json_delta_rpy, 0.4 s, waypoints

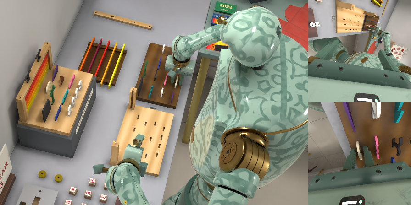R 214 -413 18, 0 -1 -100, 100 -10 0, 22. L 313 140 298, -9 -77 -64, -7 -63 77, 110. Base. Camera 269 944 1628, 1 -61 -80, -99 -13 9

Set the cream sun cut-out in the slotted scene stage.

{"right": {"position": {"x": 0.3, "y": -2.0, "z": 0.0}}, "left": {"position": {"x": 0.8, "y": -0.1, "z": -0.6}, "rotation": {"roll": 0.1, "pitch": -0.4, "yaw": 0.0}}, "base": {"forward": -0.2, "left": -0.2, "turn_left": 0.0}}
